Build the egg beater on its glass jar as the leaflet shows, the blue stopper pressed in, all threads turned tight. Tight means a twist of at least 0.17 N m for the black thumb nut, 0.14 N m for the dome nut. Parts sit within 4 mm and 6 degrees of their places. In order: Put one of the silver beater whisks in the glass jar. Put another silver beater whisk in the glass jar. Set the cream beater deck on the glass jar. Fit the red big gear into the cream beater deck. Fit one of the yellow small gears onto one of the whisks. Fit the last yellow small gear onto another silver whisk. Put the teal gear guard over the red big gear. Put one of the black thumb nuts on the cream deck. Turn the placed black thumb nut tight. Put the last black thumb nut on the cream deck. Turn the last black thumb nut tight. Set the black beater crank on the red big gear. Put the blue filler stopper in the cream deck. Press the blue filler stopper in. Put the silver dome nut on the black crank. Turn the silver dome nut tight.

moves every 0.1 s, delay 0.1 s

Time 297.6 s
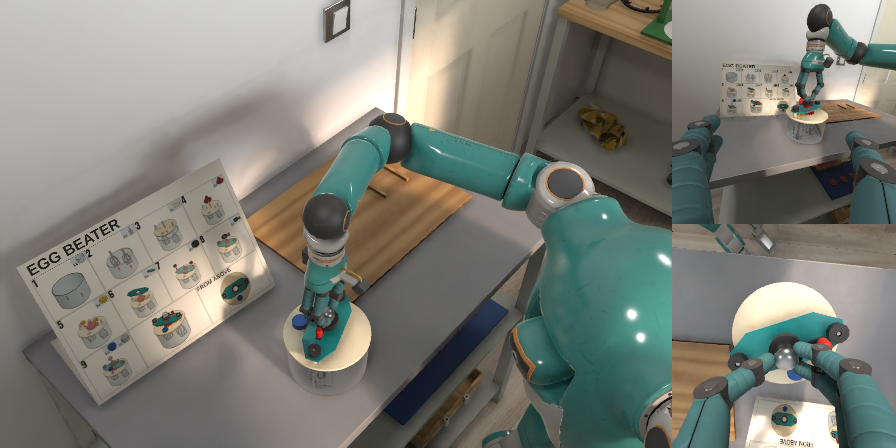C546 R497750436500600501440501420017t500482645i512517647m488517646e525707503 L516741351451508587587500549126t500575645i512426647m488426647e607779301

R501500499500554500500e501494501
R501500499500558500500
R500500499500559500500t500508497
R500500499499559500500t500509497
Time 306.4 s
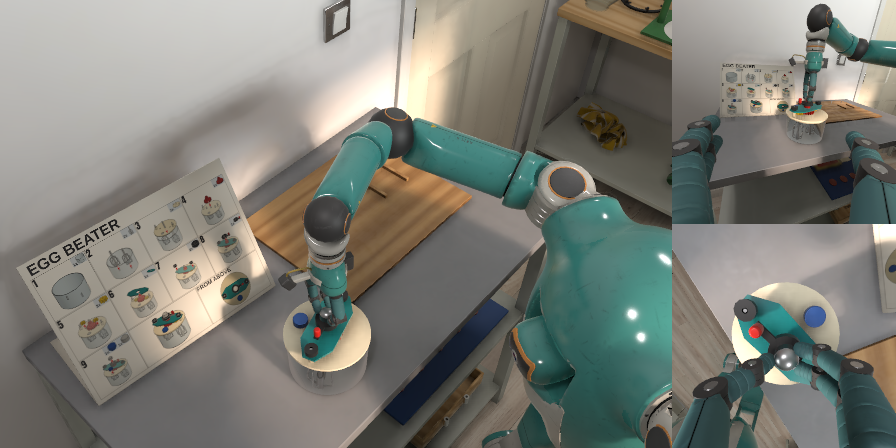C546 R497750435500600500466500594018t500482645i512518646m488518646e526703503 L516741351451508587587500549126t500575645i512426647m488426647e607779301

R498500500500560500500e501493499
R498500500500560500500t500510496i500493497m500492497
R498500501500559500500
R498500501500559500500
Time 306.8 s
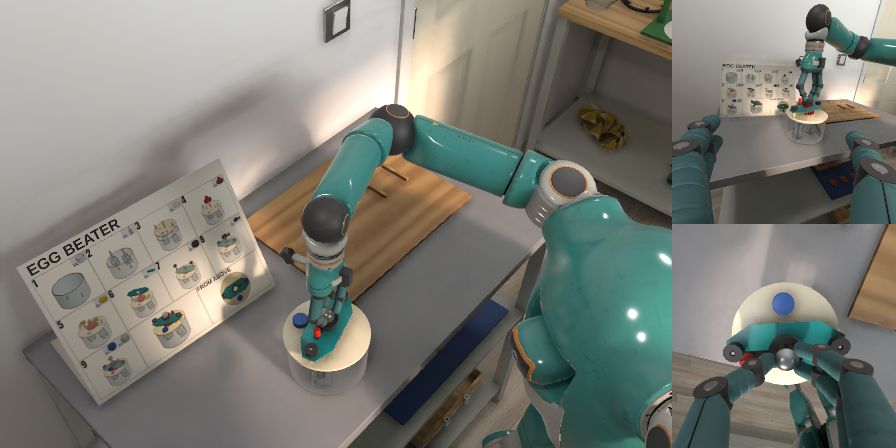C546 R496750435500600500551499586018t500483645i512518646m488517646e526701502 L516741351451508587587500549126t500575645i512426647m488426647e607778301

R499500501500559500500i500493498
R499500502500559500500
R499500502500559500500e502493502
R500500502500559500500
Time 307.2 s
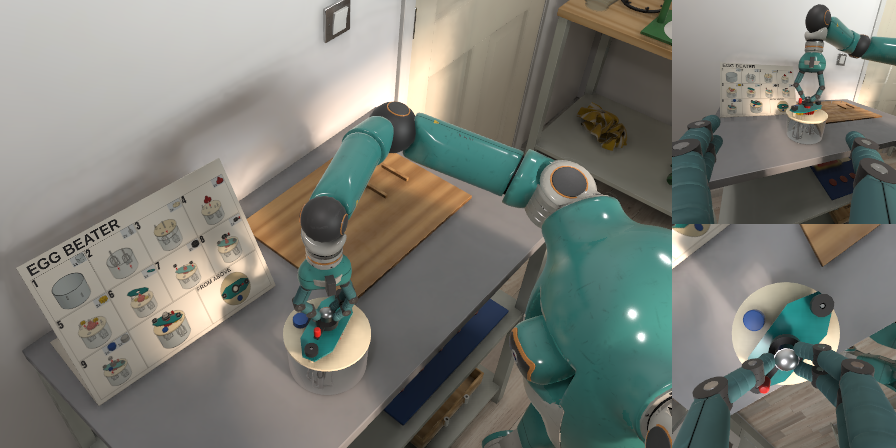C546 R496751435500600500599500517018t500483645i512518646m488518646e526700503 L516741351451508587587500549126t500575645i512426647m488426647e607779301

R500500502500559500500
R500500502500559499500
R501500502500559499500
R501500501500559500500
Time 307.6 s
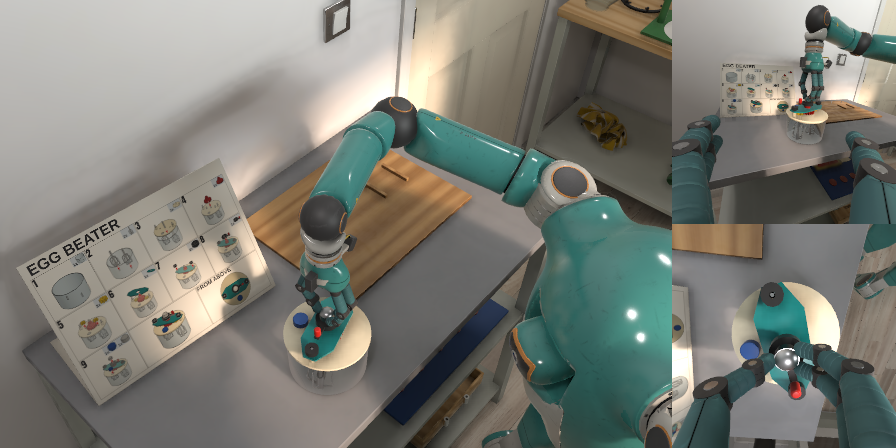C546 R496751436501600500576499436018t500483645i512518646m488518646e527697503 L516741351451508587587500549126t500575645i512426647m488426647e607779301

R501500501500558500500e503492502
R501500500500552500500
R501500500500543500500
R501500500500525500500
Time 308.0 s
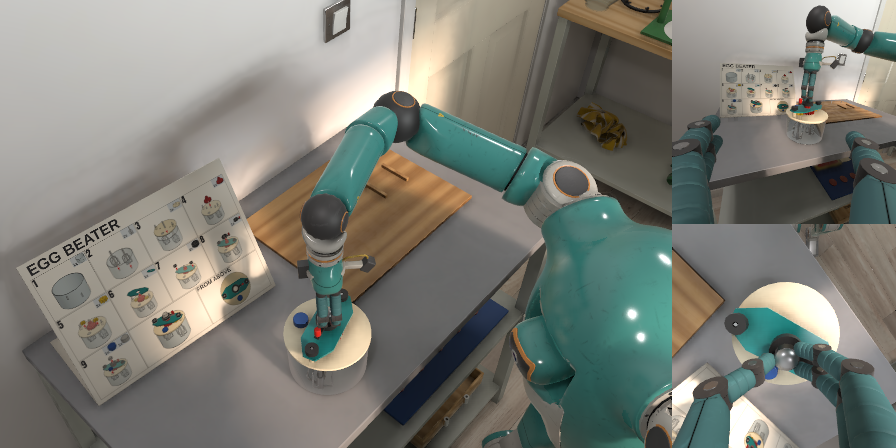C546 R496751436501600500507500400018t500483645i512518646m488517646e528695504 L516741351451508587587500549126t500575645i512426647m488426647e607779301

R500500500500509500500
hold
hold
R500500500500497500500t500507497i500494498m500494498
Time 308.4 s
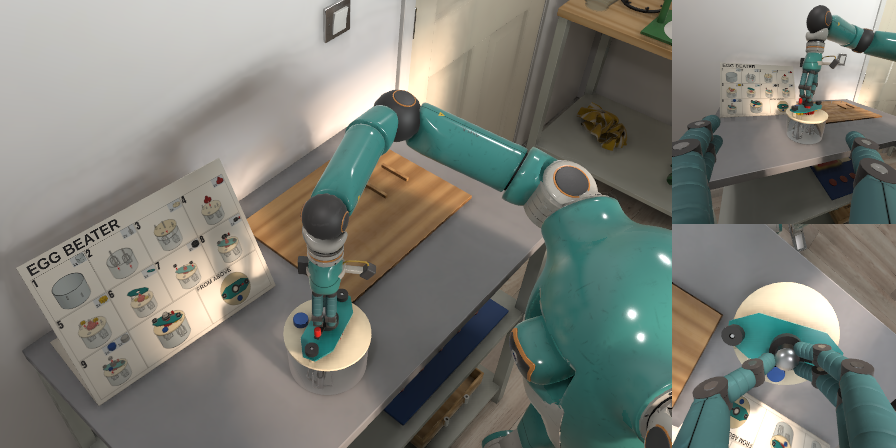C546 R496751436501600500492500400018t500483645i512518646m488518646e528694504 L516741351451508587587500549126t500575645i512426647m488426647e607779301

R500500500500494500500t500502499i500498499m500498499
R500499500500486500500t500499500i500501500m500501500
R500497499500477500500t500498500i500502500m500502500
R499496499500464500500t500497500i500503500m500504500
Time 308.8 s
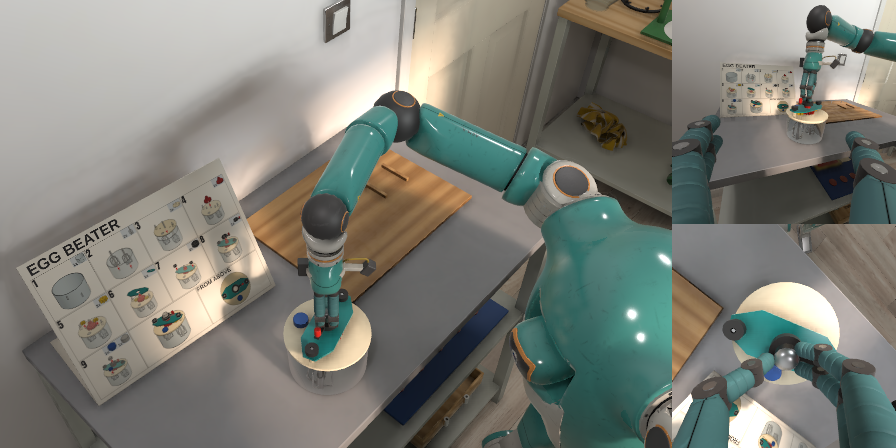C546 R496750436501600500508500400020t500481645i512520646m488518646e528695504 L516741351451508587587500549126t500575645i512426647m488426647e607779301

R499497499500452500500t500497500i500503500
R499499499500446500500
R499500499500445500500t500497500i500501500
R500500500500445500500m500501500e499502499
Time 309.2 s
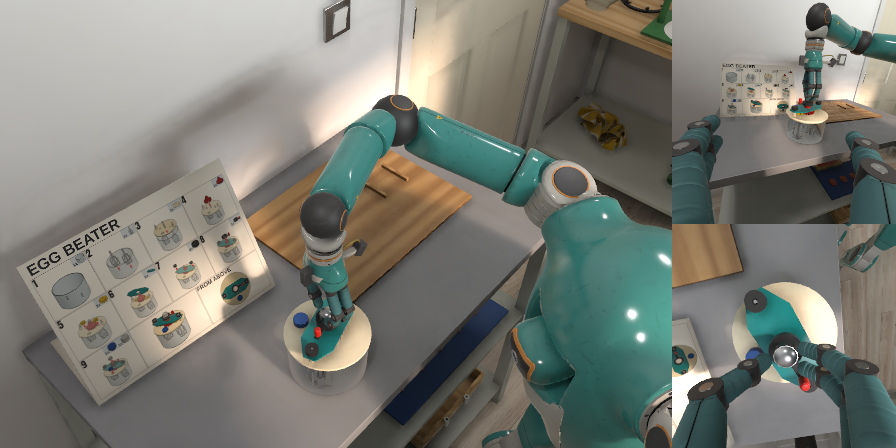C546 R496749436501600500570499429026t500478645i512522646m488522646e527696503 L516741351451508587587500549126t500575645i512426647m488426647e607779301

R500500499500445501500
R500500499500445501500
R500500498500445500500
R500500499500445500500
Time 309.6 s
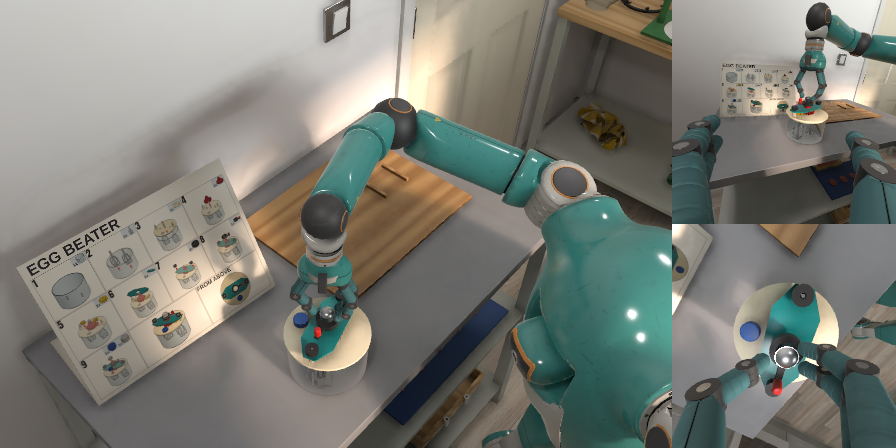C546 R496749435500600500600500502029t500476645i512523646m488522646e527698503 L516741351451508587587500549126t500575645i512426647m488426647e607779301

R501500499500445500500
R501500499500445500500
R501500499500445500500e499502499
R501500499500445500500
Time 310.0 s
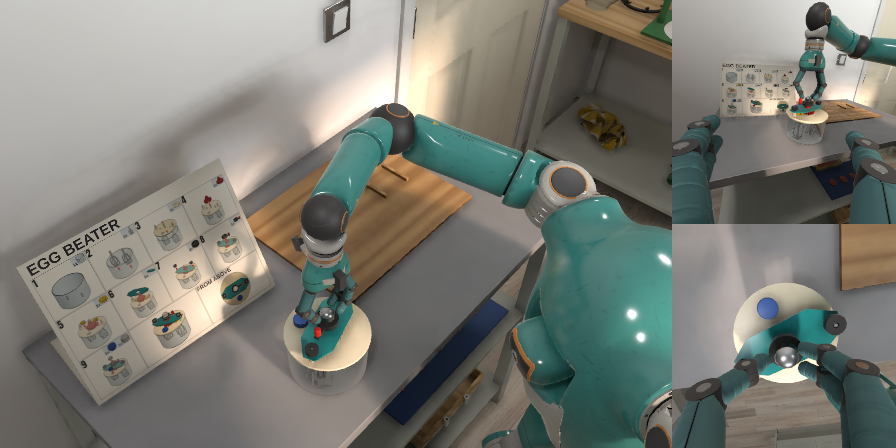C546 R496749435501600500567499574029t500476645i512523646m488522646e526701502 L516741351451508587587500549126t500575645i512426647m488426647e607779301

R502500500500445500500
R502500500500445500500
R501500500500445500500
R501500501500445500500
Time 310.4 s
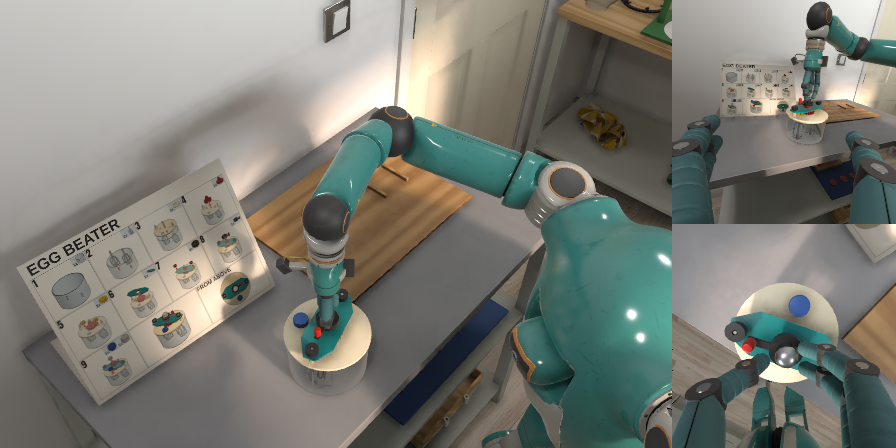C546 R497749435501600500493500600029t500476645i512523646m488522646e526702502 L516741351451508587587500549126t500575645i512426647m488426647e607779300

R501500501500445500500e501502502
R501500501499445500500
R500500501500445500500
R500501501500445500500
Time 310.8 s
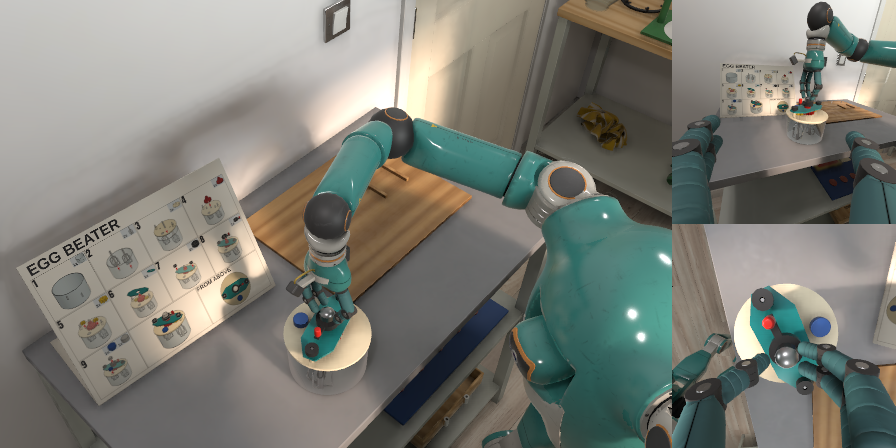C546 R497749435500600500422500563029t500476645i512523646m488522646e526703503 L516741351451508587587500549126t500575645i512426647m488426647e607778301

R500500501500445500500
R500500501500445500500
R500500501500445500500
R500501501500445500500e501501503
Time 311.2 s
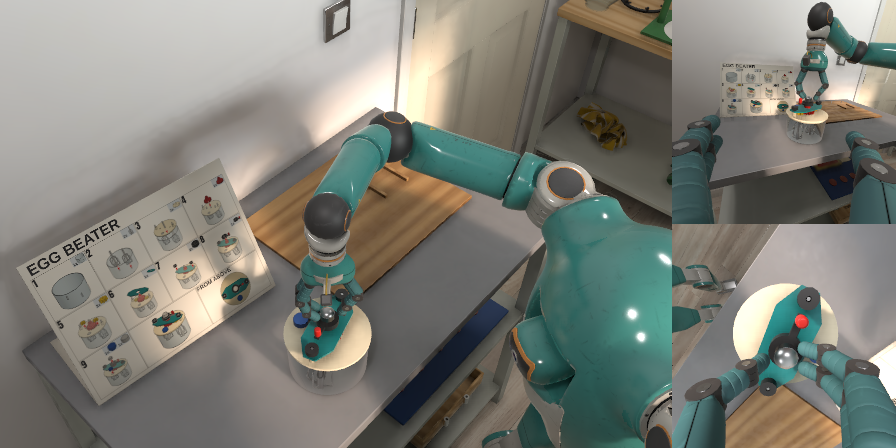C546 R497749435500600500401501487029t500476645i512523646m488522646e525706503 L516741351451508587587500549126t500575645i512426647m488426647e607779301

R500503501500447500500
R499503501500452500500
R499502501500460500500
R499501500500477500500
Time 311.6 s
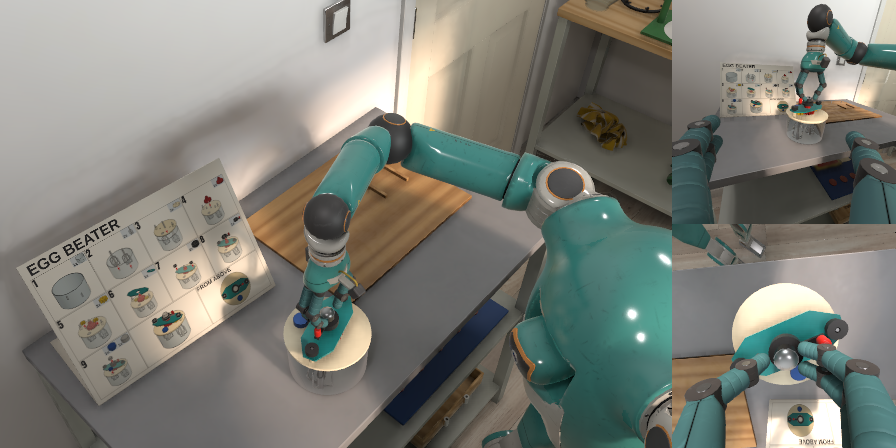C546 R497750436500600500436500424029t500476645i512523646m488522646e525707503 L516741351451508587587500549126t500575645i512426647m488426647e607779301

R500501500500492500500
hold
hold
Rt500503500i500496500m500497500
Rt500504500m500496500
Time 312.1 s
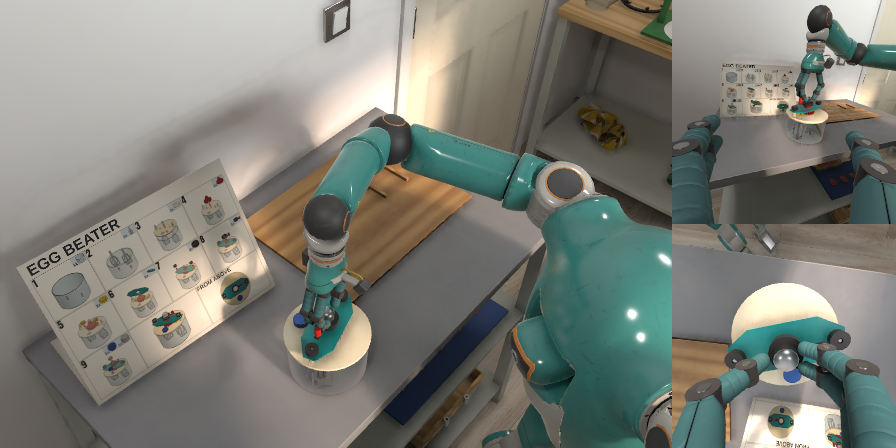C546 R497751436500600500446500416029t500476645i512522646m488522646e525708503 L516741351451508587587500549126t500575645i512426647m488426647e607779301

R500499500i500496500
Rt500504500i500495500m500496500
Rt500504500i500501500m500496500
Rt500504500i500501500m500496500
Rt500499500i500499499m500501500
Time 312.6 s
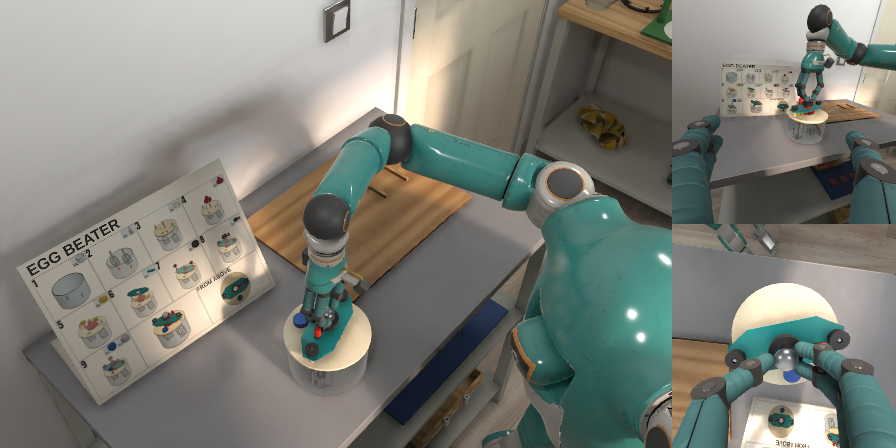C546 R497750436500600500446500416020t500481645i512520647m488518646e525708503 L516741351451508587587500549126t500575645i512426647m488426647e607779301

Rt500503499i500495499m500498499
Rt500505498i500493498m500496498
Ri500495499
R500500501500502500500t500506498i500495499m500495499
R500500500500514500500t500506498i500494499m500495499
R501500500500529500500
R501500500500544500500t500507497i500493498m500494498
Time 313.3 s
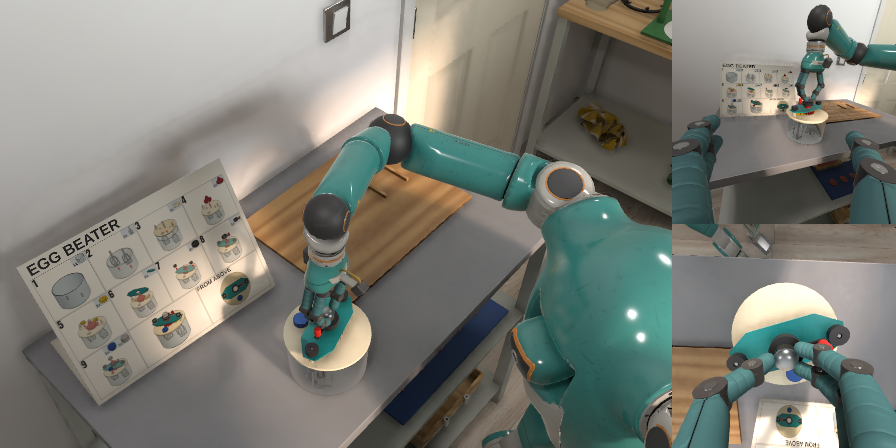C546 R497750436500600500435500424018t500482645i512518647m488517646e525707503 L516741351451508587587500549126t500575645i512426647m488426647e607779301

R501500499500554500500
R501500499500558500500
R501500499500559500500t500508498e501494500
R500500499500559500500i500493498
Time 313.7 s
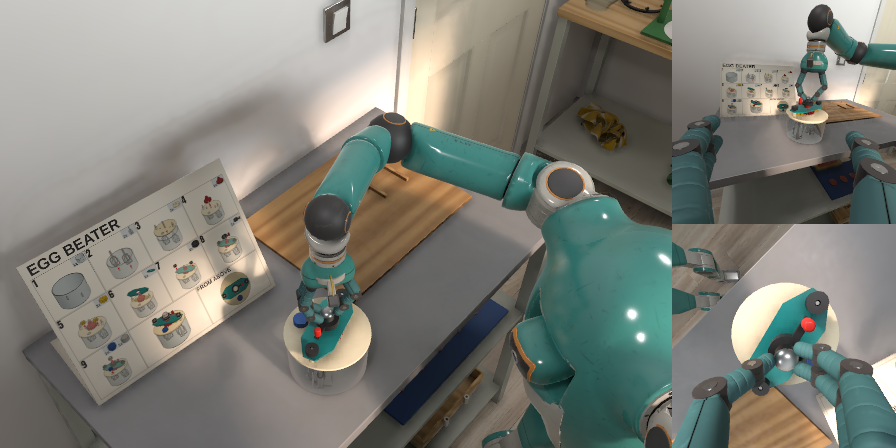C546 R497750436500600500400500492018t500483645i512518647m488517646e525707503 L516741351451508587587500549126t500575645i512426647m488426647e607779301

R500500499500559500500t500508497
R500501499500559500500m500494498
R499500499500559500500i500492498
R499500499500559500500
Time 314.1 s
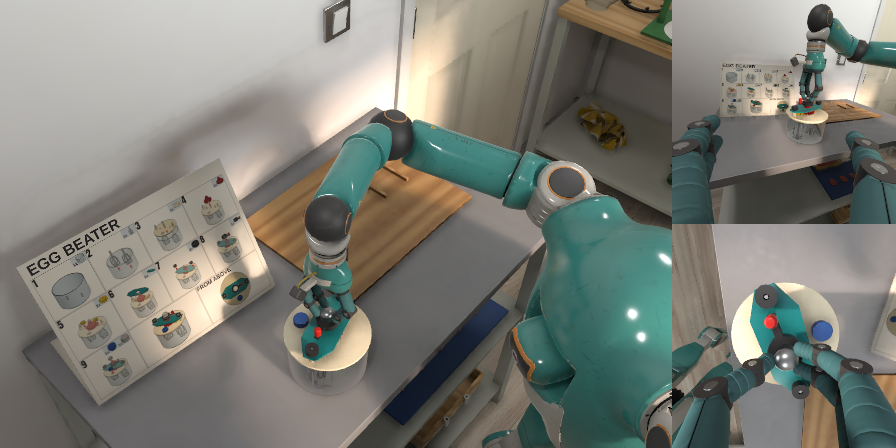C546 R497750435500600500430500571017t500483645i512518647m488517646e526705503 L516741351451508587587500549126t500575645i512426647m488426647e607779301

R499500499500559500500t500509497e501494500
R499500499500559500500m500493498
R499500499500559500500i500492497
R498500500499559500500
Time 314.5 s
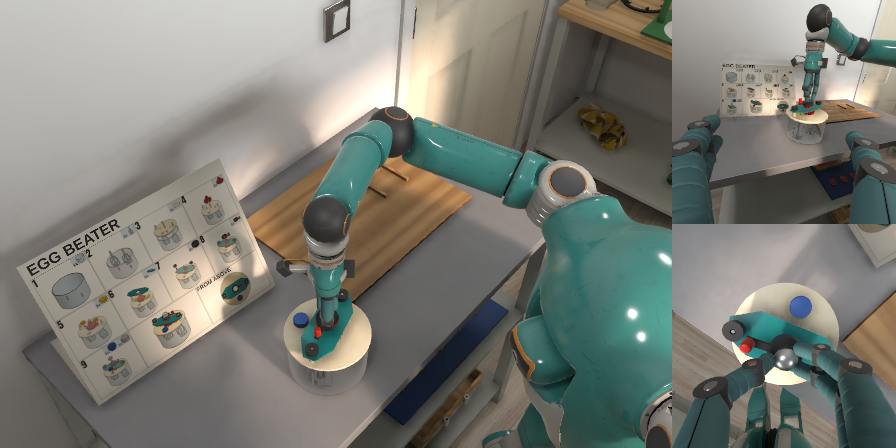C546 R497751435500600501509499600017t500483645i512518647m488516646e526703503 L516741351451508587587500549126t500575645i512426647m488426647e607778301

R498500500499559500500t500510496i500491497
R498500501500559500500
R499500501500560500500e501493500
R499500501500560500500
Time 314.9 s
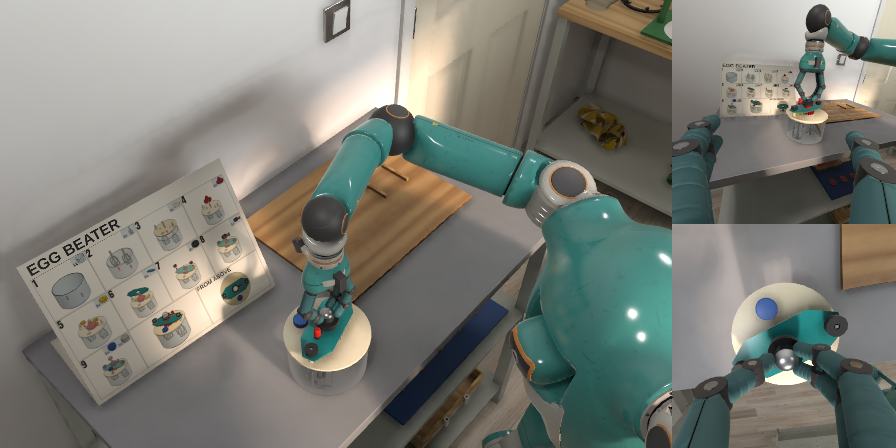C546 R496751435500600500582500557017t500483645i512518647m488516646e526702503 L516741351451508587587500549126t500575645i512426647m488426647e607778301

R499500502500559500500
R500500502500559500500
R500500502500559500500
R500501502500559500500
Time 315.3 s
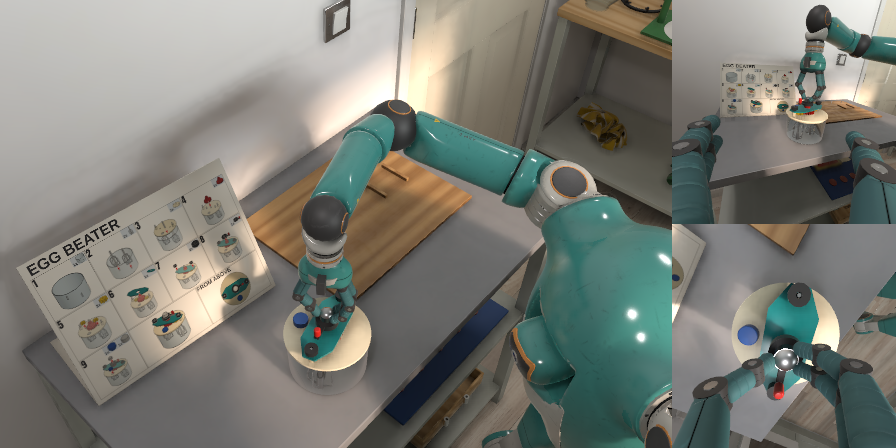C546 R496751435500600500597500474017t500483645i512518647m488516646e527699503 L516741351451508587587500549126t500575645i512426647m488426647e607779301

R500500501500559500500e502492501
R501500501500559500500
R501500501500558499500
R501500501500552499500
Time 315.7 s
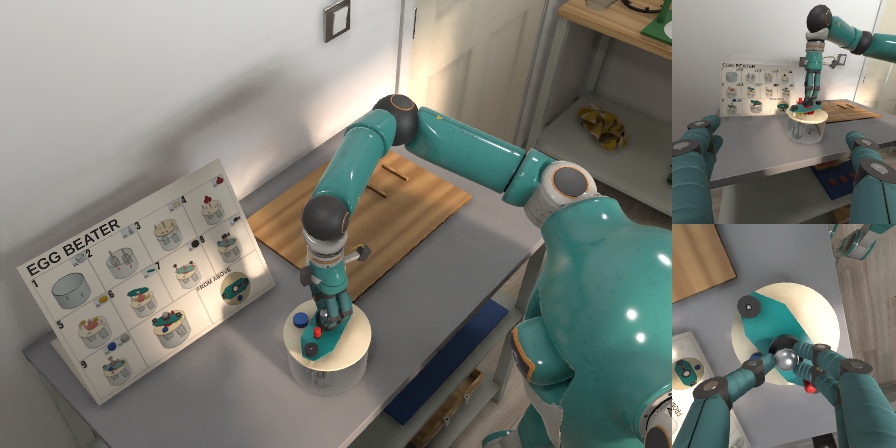C546 R496751436500600500543500410017t500483645i512518647m488516646e527697504 L516742351451508587587500549126t500575645i512426647m488426647e607779301

R501500501500543500500
R501500501500525500500
R500500500500509500500
hold
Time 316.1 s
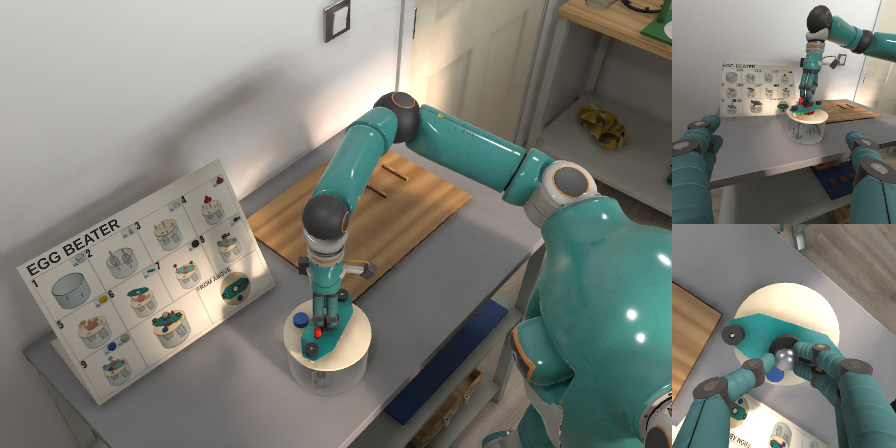C546 R497751436501600500493500400017t500483645i512518647m488517646e528695504 L516741351451508587587500549126t500575645i512426647m488426647e607779300

hold
R500500500500497500500t500507497i500493498m500495498
R500500500500494500500t500502499i500498499m500498499
R500499501500487500500t500499500i500501500m500501500
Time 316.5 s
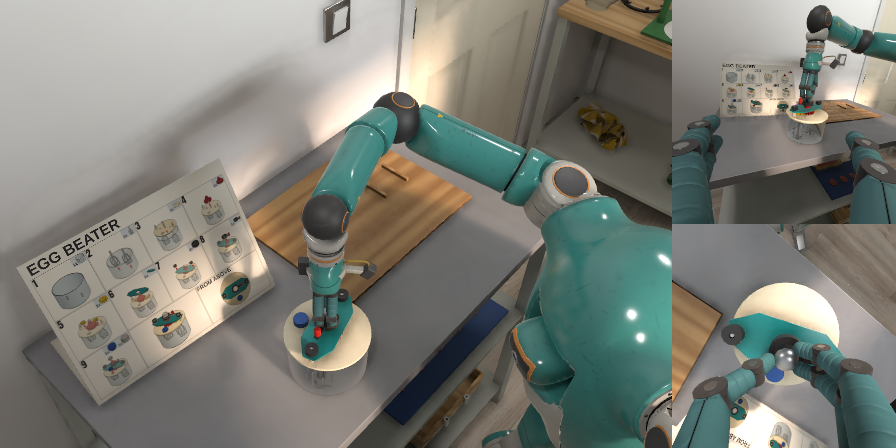C546 R497751436501600500496500400017t500483645i512518647m488516646e528695504 L516741351451508587587500549126t500575645i512426647m488426647e607779300

R500498501500477500500t500498500i500502500m500502500
R499497500500463500500t500497500i500503500m500504500
R499497500500452501500t500496500i500503500m500504500
R499499500500446501500e500501500
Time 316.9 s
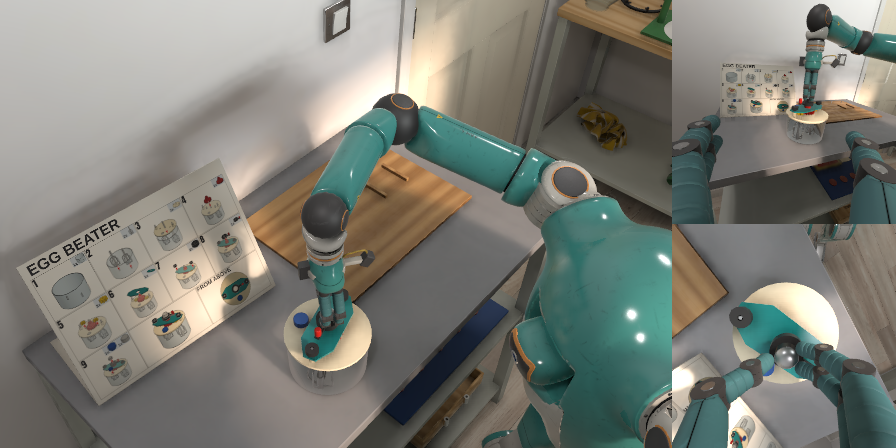C546 R496750436501600500537500407023t500480645i512521647m488519646e527696504 L516741351451508587587500549126t500575645i512426647m488426647e607779300

R499500499500445500500
R499499498500445500500t500498500m500501500
R499501499500445500500m500501500
R500500499500445500500
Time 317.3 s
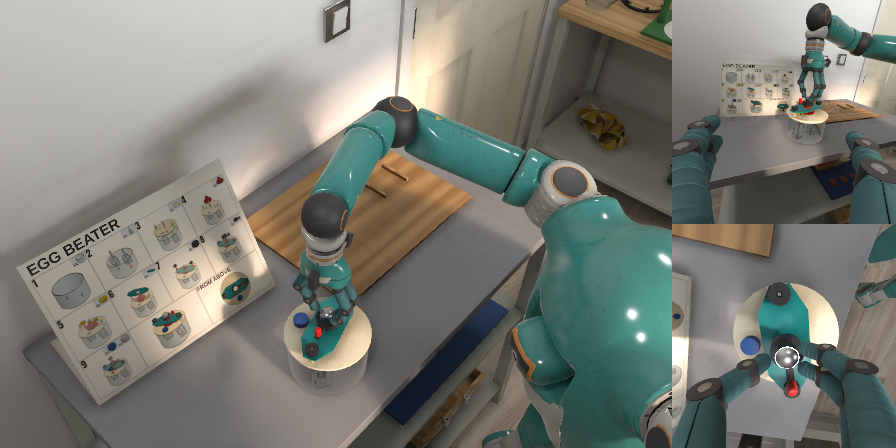C546 R496749436500600500593500462028t500477645i512523647m488522646e527698503 L516742351451508587587500549126t500575645i512426647m488426647e607779301

R501500499500445500500
R501500499500445501500
R500500498500445501500
R501500499500445500500
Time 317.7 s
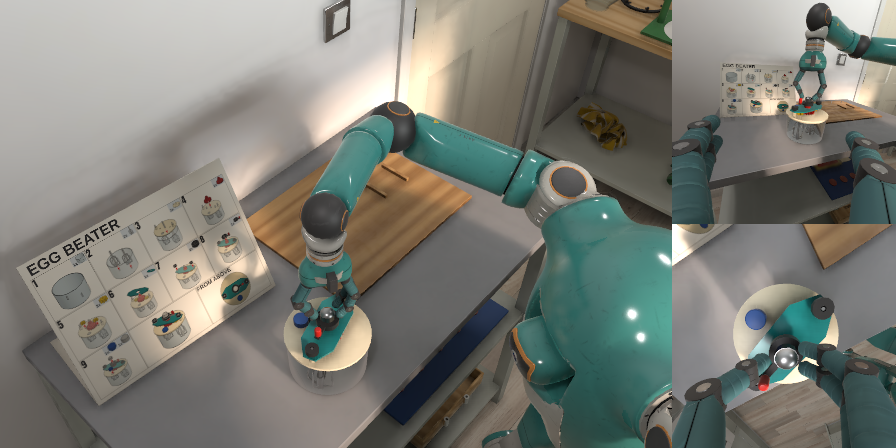C546 R496750435500600500591500541029t500477645i512523647m488522646e526700503 L516741351451508587587500549126t500575645i512426647m488426647e607779301

R501500499500445500500e499501499
R501501500500445500500
R501500500500445500500
R501499500500445500500
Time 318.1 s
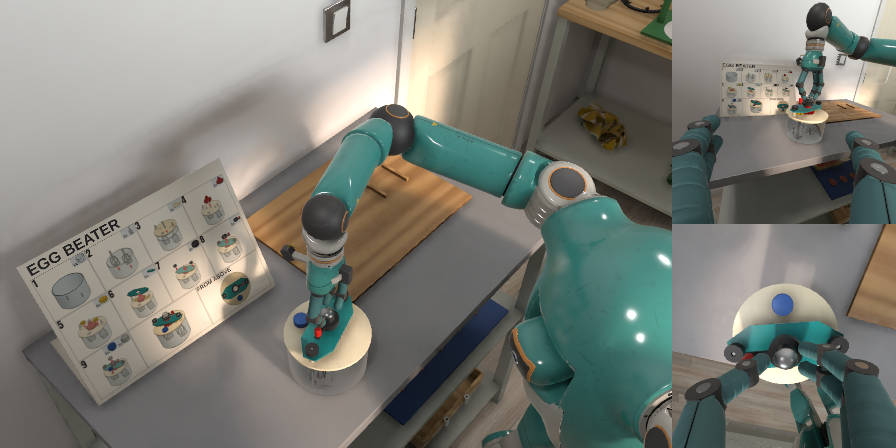C546 R496750435501600500533500595029t500477645i512523647m488522646e526702503 L516742351451508587587500549126t500575645i512426647m488426647e607779300

R501500500500445500500
R501500501500445500500
R501500500500445500500
R501500500500445500500e501501501
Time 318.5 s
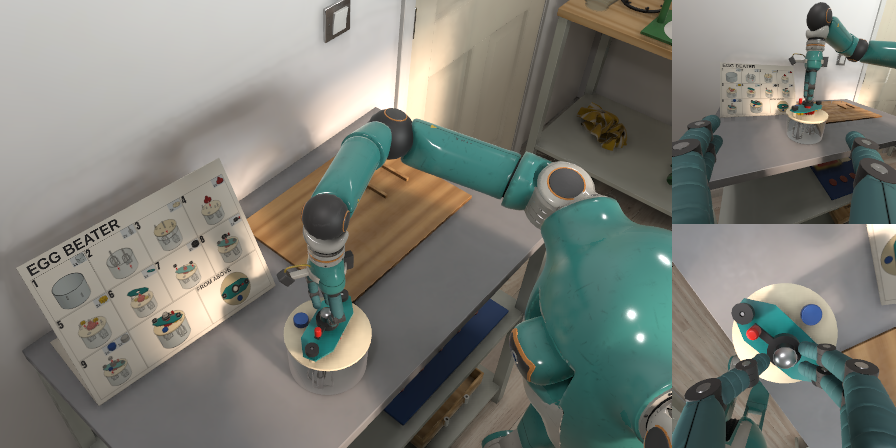C546 R497749435501600500454500589029t500477645i512523647m488522646e525704503 L516741351451508587587500549126t500575645i512426647m488426647e607779300

R501501501500445500500
R501500502500445500500
R501501501500445500500
R500499501500445500500
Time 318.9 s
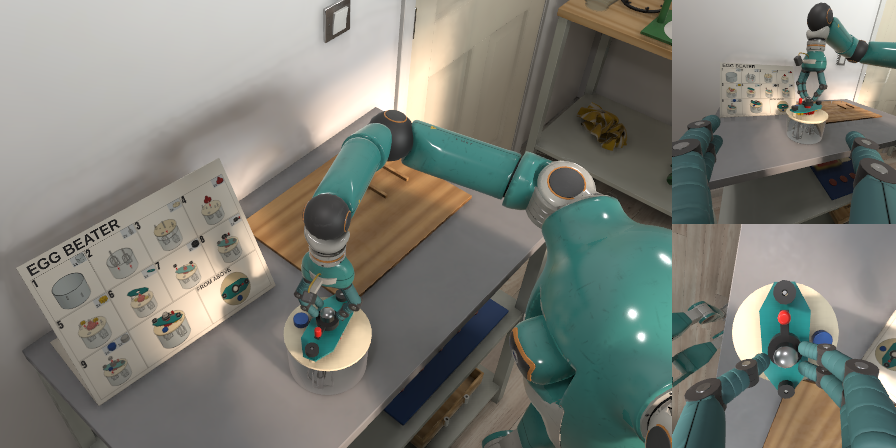C546 R497750436501600501404501527029t500477645i512523647m488522646e525705503 L516742351451508587587500549126t500575645i512426647m488426647e607779301

R499500501500445500500
R499501501500445500500
R500503501500446500500
R500503501500452500500
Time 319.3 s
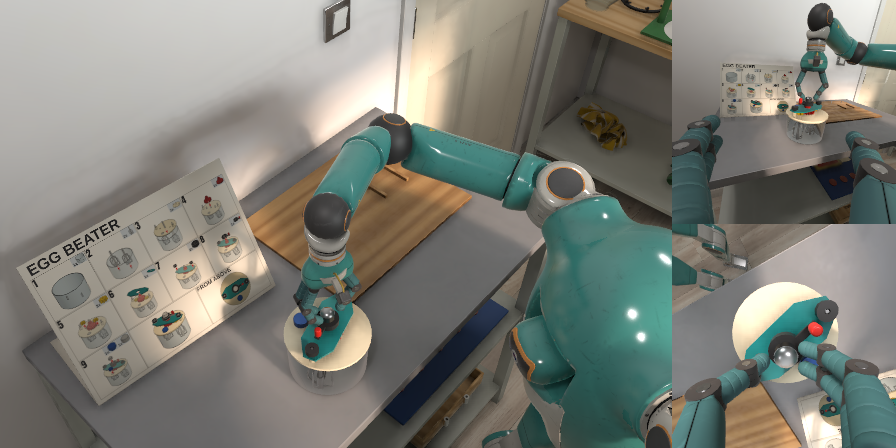C546 R497750436500600501414501449029t500477645i512523647m488522646e525707503 L516741351451508587587500549126t500575645i512426647m488426647e607779301

R499503501500460500500
R499501500500477500500
R500500500500492500500
R500500500
